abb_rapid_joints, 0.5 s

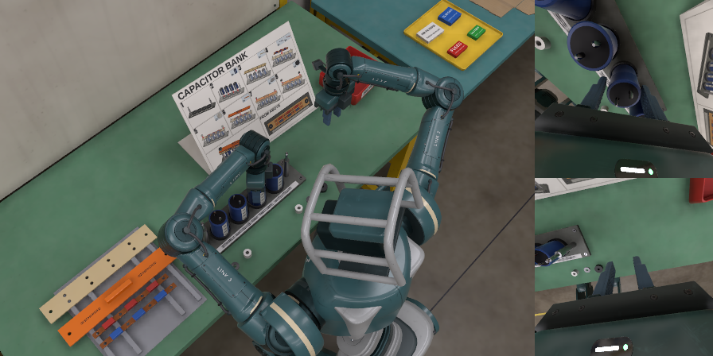R joints 130 62 -100 106 -64 110 -134, 381 -300 171, -1 0 -100, 3 -100 0, 33. L joints 117 10 -101 93 -63 84 -54, 400 -24 75, 0 1 -100, 73 -69 -1, 58. Torso joints 243. Base. Camera -193 475 1394, 39 -35 -85, -69 -72 -1
T_ROB_R: MoveAbsJ [130.4,61.7,-100.0,105.8,-63.7,109.5,-134.5], vmax, fine, tool0;
T_ROB_R: g_MoveTo 32.7;
T_ROB_L: MoveAbsJ [117.3,10.1,-100.5,93.2,-63.4,84.5,-54.4], vmax, fine, tool0;
T_ROB_L: g_MoveTo 58.5;
Set_torso [243.1];
Set_base [0.0,0.0,0.0];

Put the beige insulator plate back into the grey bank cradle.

T_ROB_R: MoveAbsJ [130.4,61.6,-99.8,106.4,-63.3,109.4,-133.8], vmax, fine, tool0;
T_ROB_L: MoveAbsJ [121.0,10.0,-96.7,88.7,-59.6,90.6,-56.4], vmax, fine, tool0;
Set_base [0.1,-0.1,0.0];
